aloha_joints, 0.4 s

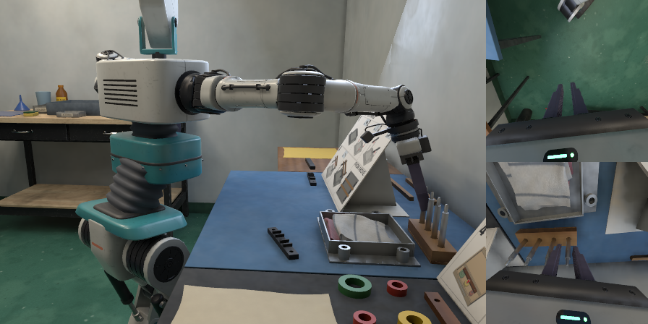R joints 81 105 -85 95 -106 76 -118, 311 -702 882, 12 -32 -94, 94 35 0, 29. L joints 127 61 -119 140 -87 88 -54, 332 275 929, 15 20 -97, -79 62 1, 19. Torso joints 311. Base. Camera -621 -933 1180, 73 64 -23, 66 -75 0
[2.211, 1.057, -2.071, 2.437, -1.520, 1.543, -0.938, 0.15, 1.410, 1.832, -1.488, 1.650, -1.842, 1.325, -2.059, 0.23, 0.311, 0.000, 0.000, 0.000]

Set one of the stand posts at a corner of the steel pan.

[2.212, 1.058, -2.070, 2.436, -1.517, 1.544, -0.939, 0.15, 1.417, 1.836, -1.502, 1.656, -1.845, 1.314, -2.054, 0.00, 0.311, 0.000, 0.000, 0.000]
